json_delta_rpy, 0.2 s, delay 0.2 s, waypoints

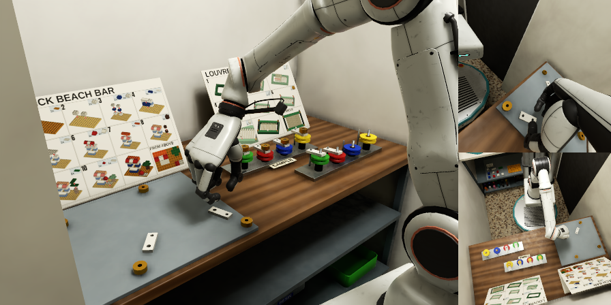R 515 152 882, 5 -11 -99, -36 92 -13, 14, tips 24 41 155, 25 92 156, 9 61 106, -14 57 94, -30 56 85. Base. Camera -155 471 1330, 81 -41 -41, -45 -89 -1

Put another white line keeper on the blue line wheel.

{"arm": {"position": {"x": -1.7, "y": 9.9, "z": -36.0}, "rotation": {"roll": 0.0, "pitch": 0.1, "yaw": 5.0}, "thumb": {"thumb_x": 0.1, "thumb_y": 0.5, "thumb_z": -0.7}, "index": {"index_x": -0.2, "index_y": 0.2, "index_z": 0.8}, "middle": {"middle_x": 0.6, "middle_y": 0.6, "middle_z": -1.1}, "ring": {"ring_x": -0.2, "ring_y": 1.1, "ring_z": -1.9}, "little": {"little_x": 0.9, "little_y": 0.4, "little_z": -0.9}}, "base": {"forward": -0.1, "left": -0.2, "turn_left": 0.0}}
